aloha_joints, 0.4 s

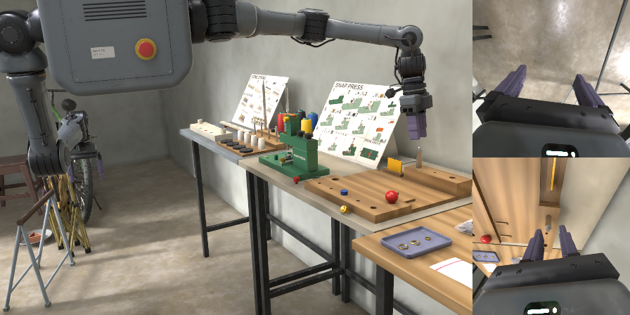R joints 82 60 108 61 72 6 -64, 33 -828 951, -13 -6 -99, 52 -86 -2, 32. L joints 6 0 -4 95 2 -101 2, 468 220 821, 0 0 -100, 0 100 0, 94. Torso joints 479. Base. Camera -1126 -71 1268, 95 -16 -26, -18 -98 -7
[0.113, -0.001, -0.072, 1.659, 0.041, -1.771, 0.031, 1.00, 1.426, 1.043, 1.889, 1.073, 1.249, 0.104, -1.111, 0.35, 0.479, 0.000, 0.000, 0.000]

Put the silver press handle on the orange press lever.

[0.115, 0.000, -0.073, 1.659, 0.041, -1.773, 0.032, 1.00, 1.558, 1.207, 1.957, 0.979, 1.252, 0.207, -1.148, 0.35, 0.478, 0.000, 0.000, 0.000]
